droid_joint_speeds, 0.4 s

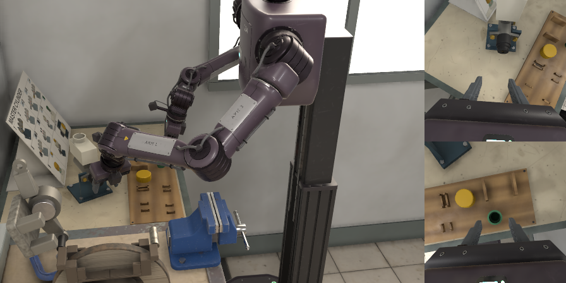R joints -21 46 -15 116 -39 -55 -99, 355 -260 884, 32 -2 -95, -6 -100 0, 57. L joints 46 27 -62 76 -56 -23 50, 546 28 931, 21 -42 -88, -89 -46 0, 56. Torso joints 892. Base. Camera 422 1439 1880, -12 -86 -49, -99 13 2

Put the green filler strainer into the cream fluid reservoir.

[0.14, -0.05, -0.22, -0.25, 0.29, 0.08, -0.23, 0.48, 0.00, 0.00, 0.00, 0.00, 0.00, 0.00, 0.00, 0.49, 0.000, 0.000, 0.000, 0.000]
